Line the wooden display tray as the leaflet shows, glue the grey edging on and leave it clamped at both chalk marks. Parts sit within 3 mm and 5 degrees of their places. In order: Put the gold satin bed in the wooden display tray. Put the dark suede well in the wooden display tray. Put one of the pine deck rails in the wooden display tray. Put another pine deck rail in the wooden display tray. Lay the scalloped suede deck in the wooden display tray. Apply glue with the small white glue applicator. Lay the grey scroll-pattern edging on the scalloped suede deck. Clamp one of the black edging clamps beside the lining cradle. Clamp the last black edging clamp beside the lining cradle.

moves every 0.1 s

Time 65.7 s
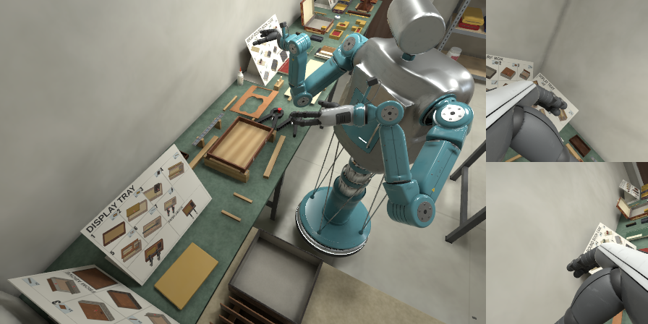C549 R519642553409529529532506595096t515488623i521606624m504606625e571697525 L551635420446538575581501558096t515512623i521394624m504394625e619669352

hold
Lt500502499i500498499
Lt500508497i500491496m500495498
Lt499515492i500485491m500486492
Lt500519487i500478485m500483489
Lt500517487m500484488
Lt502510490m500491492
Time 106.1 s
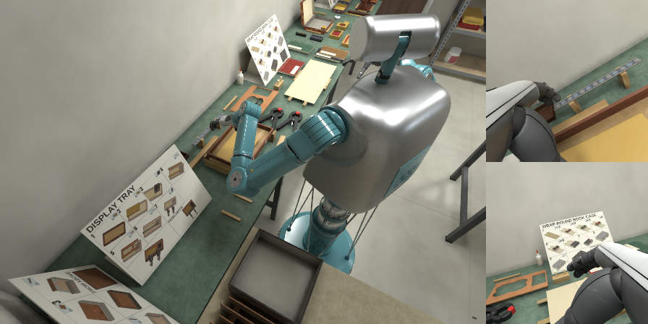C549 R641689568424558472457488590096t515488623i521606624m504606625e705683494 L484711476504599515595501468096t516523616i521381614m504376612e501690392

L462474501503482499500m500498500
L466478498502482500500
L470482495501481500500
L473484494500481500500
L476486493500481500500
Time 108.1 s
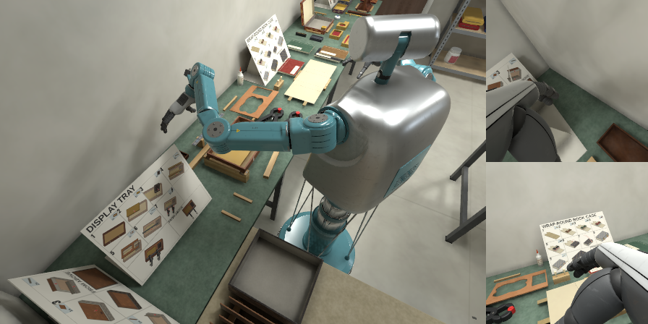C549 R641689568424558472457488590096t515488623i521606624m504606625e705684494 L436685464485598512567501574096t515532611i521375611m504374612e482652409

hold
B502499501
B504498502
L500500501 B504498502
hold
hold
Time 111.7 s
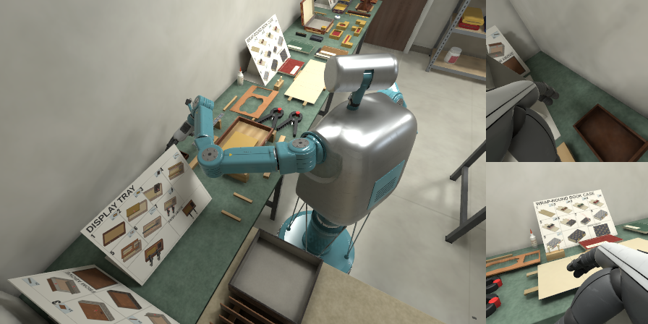C549 R640723570424558471457488589096t515488623i521606624m504606625e697724496 L430721465479596516561500579096t515532611i521375611m504374612e474681408

L473514500502486504500
L475514499499485502500
L482518500497487498500
L489522500496490496500
L495522501497495496500
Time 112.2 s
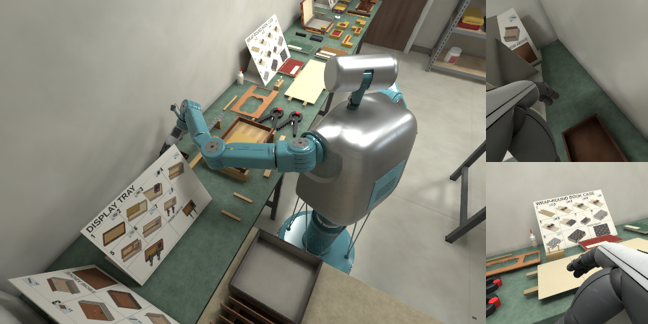C549 R640723570424558471457488589096t515488623i521606624m504606625e697724496 L419730465476597509540501591096t515532611i521375611m504374612e476685420

L498517501
L500509500
L500503500500500500500
hold
hold
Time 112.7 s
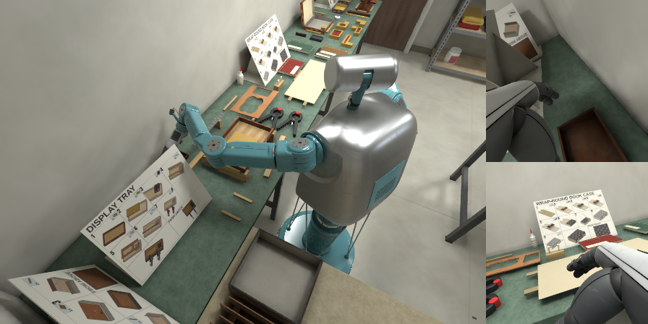C549 R640723570424558471457488589096t515488623i521606624m504606625e697724496 L419735465478597508539501592096t515532611i521375611m504374612e477686423

L499508501500503500500
L499517501500506500500
L499522500500506500500
L498521501500504500500
L498520501
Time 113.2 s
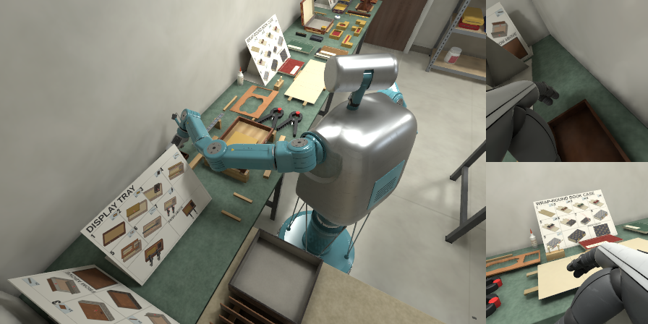C549 R640723570424558471457488589096t515488623i521606624m504606625e696724496 L418743465479597509546502589096t515532611i521375611m504374612e477690422

L498518501
L499515501
L499511501
L499506500
hold
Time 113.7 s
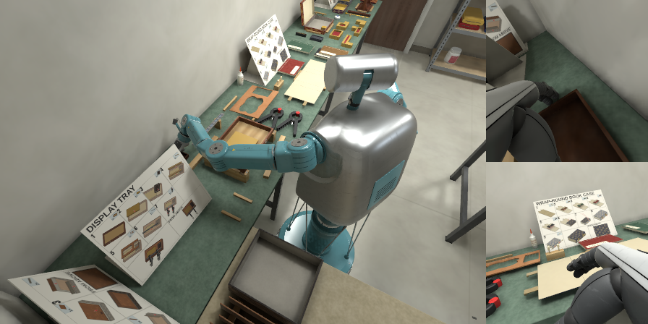C549 R640723570424558471457488589096t515488623i521606624m504606625e696724496 L417750466479597509546501589096t515532611i521375611m504374612e479693424

hold
Li500507505m500505504
hold
Li500507505
Li500506504m500505504
Li500506504
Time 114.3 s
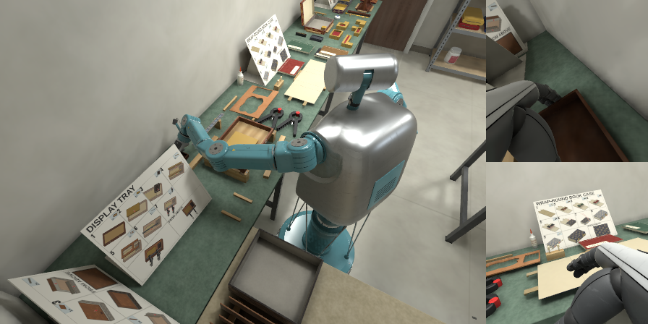C549 R640723570424558471457488589096t515488623i521606624m504606625e696724496 L417750466479597509546501589096t515532610i521382617m504380617e479693424

Li500501500m500505504
L500501501i500500499m500505503
Lm500505503
Lt500498501i500503501m500502500
Lt500495503i500506503m500503500
hold
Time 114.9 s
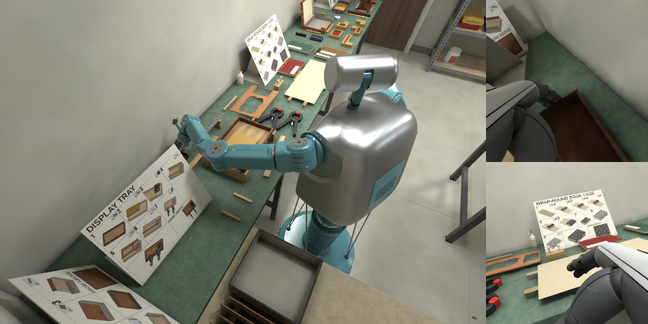C549 R640723570424558471457488589096t515488623i521606624m504606625e696724496 L417750466479597509546502589096t516531611i521384617m504384620e479693424

hold
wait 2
Lt500495503i500506503m500503501
hold
Lt500494503i500507503m500504501
Lt500495503i500510504m500506502
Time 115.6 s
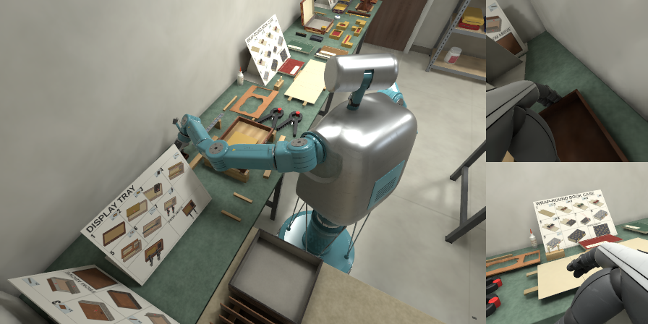C549 R640723570424558471457488589096t515488623i521606624m504606625e697724496 L417750466479597509546501589096t516526615i521383617m504383619e479693424

Lt499497502i500512505m500508503
L499498499500497500500
L499494499500494500500t498497501i499513505m500509502
L499486500500494500500
L499477501e496487501
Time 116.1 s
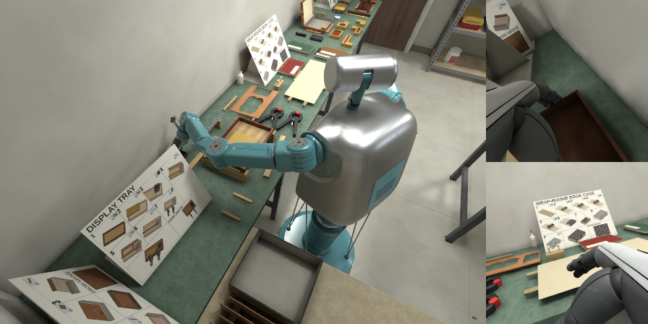C549 R640723570424558471457488589096t515488623i521606624m504606625e696724496 L417746466479597508540501592096t516525616i521384618m504384620e479692426

L501465502500502500500t498497501i500514505e493482493
L505458505500508499500
L512459512500513497500
L519466519499517497500
L525475524499518497500t497499500m500509502
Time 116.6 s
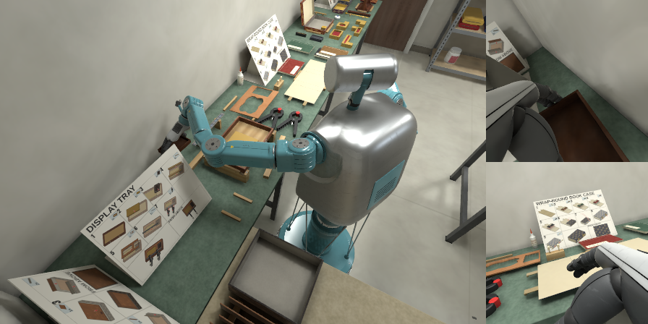C549 R640723570424558471457488589096t515488623i521606624m504606625e697724496 L423727472483598511558501581096t516525616i521384618m504384620e476683421

L528483526499518497500
L531489525500519497500
L532492524500519497500e499496498
L533494520500518498500e499496498
L534495519500518498500e499498498
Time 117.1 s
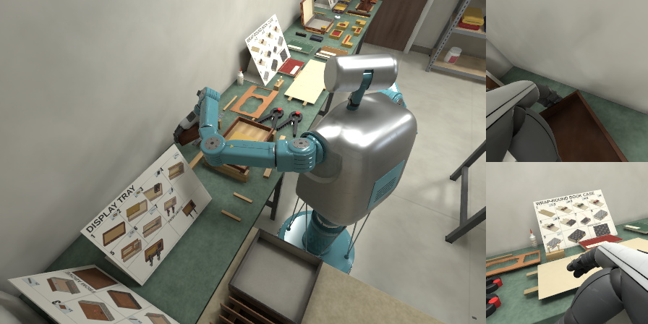C549 R640723570424558471457488589096t515488623i521606624m504606625e697724496 L440721485492599515582498557096t515526615i521384618m504385620e475681420

L536498516500519498500
L536499515500519498500t499498501i499515505m501509502
L537499513500518498500
L539499513501518499500
L540499512501518499500
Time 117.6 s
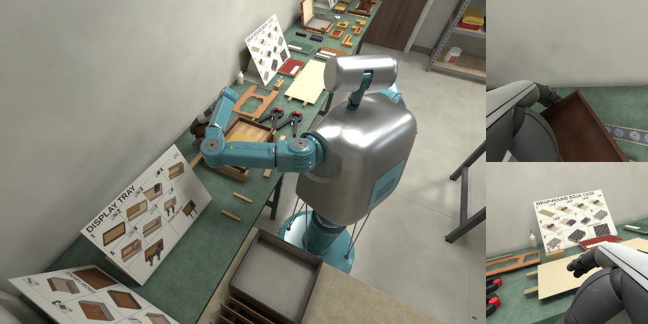C549 R640723570424558471457488589096t515488623i521606624m504606625e697724496 L461721493499599517597497526096t516526615i521385618m505385621e475683419

L540500511501519499500e501500501
L541500511501519500500e501499503
L543500510501518500500e501501505
L545500511501518500500e502503508
L546500511502519500500e504504511
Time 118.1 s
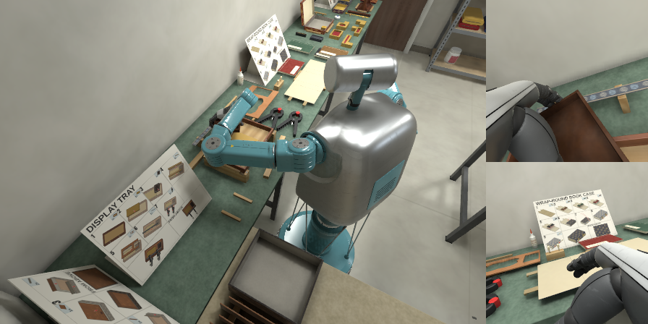C549 R640723570424558471457488589096t515488623i521606624m504606625e697724496 L484720499504598518600497491096t516526615i521385618m505385621e476683422

L548499511502518500500e504503514
L547499511502517501500i499515505m500510502e505503517
L537499509502514501500e505502514
L525499506501509500500
L512500502500505500500
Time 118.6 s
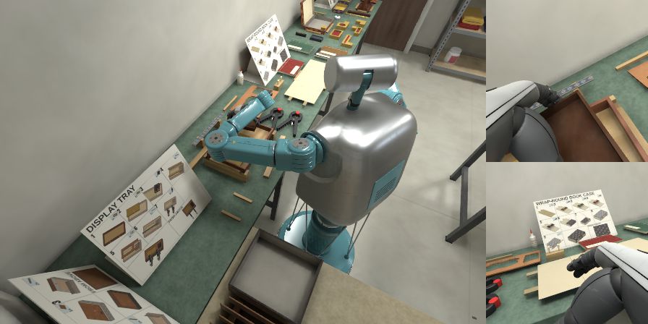C549 R640723570424558471457488589096t515488623i521606624m504606625e697724496 L503720504508598520594499467096t516526615i521385618m505385621e478685429

hold
L500500500
hold
R499499499
R495496497500499500500
R489491493500498500500
